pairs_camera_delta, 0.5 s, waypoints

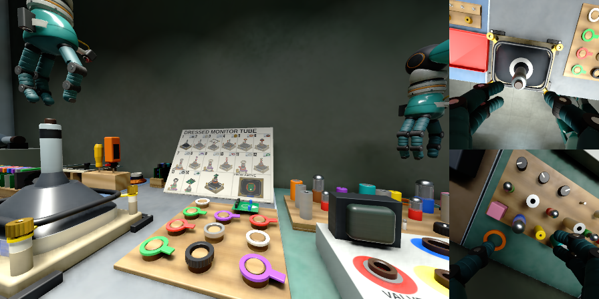R 517 8 394, 0 100 4, -96 1 -29, 79, tips 0 -48 145, 12 47 147, -12 47 147. L -337 -108 299, -1 100 4, 99 1 -17, 54, tips 0 36 145, 12 -35 147, -12 -35 147. Base. Head -7 2. Camera 196, 0 -100 -4

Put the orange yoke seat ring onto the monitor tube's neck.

R: position x=-1 y=+1 z=+1 rotation rx=+0.3 ry=-0.3 rz=+0.0 grip=+1 thumb thumb_x=+0 thumb_y=+0 thumb_z=+0 index index_x=+0 index_y=+0 index_z=+0 middle middle_x=+0 middle_y=+0 middle_z=+0 | L: position x=+0 y=+1 z=+0 rotation rx=-0.1 ry=-0.6 rz=-0.2 grip=-1 thumb thumb_x=+0 thumb_y=+0 thumb_z=+0 index index_x=+0 index_y=+0 index_z=+0 middle middle_x=+0 middle_y=+0 middle_z=+0 | base forward=-2 left=-60 turn_left=+2.9 | head pan=+0.1 tilt=+0.1
